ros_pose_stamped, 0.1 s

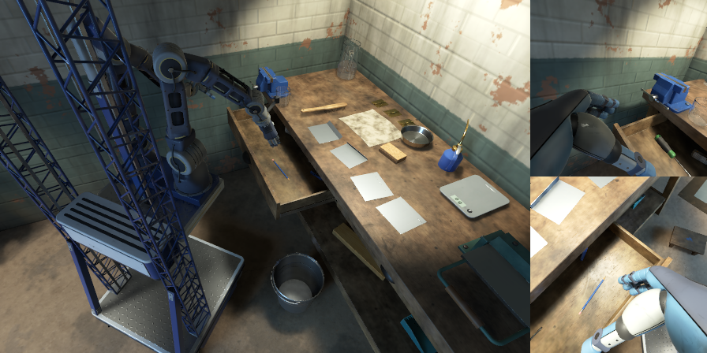R 487 -375 1007, 70 21 -68, -42 -64 -64, 81, tips 13 -10 103, 18 89 104, 3 90 105, -11 90 102. L 621 3 1036, 51 -65 -56, -79 -62 -1, 81, tips 13 10 103, 18 -89 104, 3 -89 105, -11 -90 102. Camera -486 -771 1822, 64 28 -72, 41 -91 1
right_pose: {position: {x: 0.4869, y: -0.3745, z: 1.0068}, orientation: {x: -0.851, y: 0.340, z: -0.314, w: 0.250}}
right_gripper: {position: 0.0806}
right_thumb: {thumb_x: 0.0125, thumb_y: -0.0104, thumb_z: 0.1033}
right_index: {index_x: 0.0177, index_y: 0.0890, index_z: 0.1043}
right_middle: {middle_x: 0.0033, middle_y: 0.0896, middle_z: 0.1053}
right_ring: {ring_x: -0.0105, ring_y: 0.0899, ring_z: 0.1022}
left_pose: {position: {x: 0.6210, y: 0.0025, z: 1.0364}, orientation: {x: 0.793, y: -0.389, z: 0.424, w: 0.202}}
left_gripper: {position: 0.0806}
left_thumb: {thumb_x: 0.0126, thumb_y: 0.0103, thumb_z: 0.1033}
left_index: {index_x: 0.0178, index_y: -0.0890, index_z: 0.1043}
left_middle: {middle_x: 0.0033, middle_y: -0.0895, middle_z: 0.1053}
left_ring: {ring_x: -0.0106, ring_y: -0.0901, ring_z: 0.1021}

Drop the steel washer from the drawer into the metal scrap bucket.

right_pose: {position: {x: 0.4871, y: -0.3751, z: 0.9979}, orientation: {x: -0.851, y: 0.340, z: -0.315, w: 0.250}}
left_pose: {position: {x: 0.6212, y: 0.0019, z: 1.0284}, orientation: {x: 0.792, y: -0.390, z: 0.424, w: 0.202}}
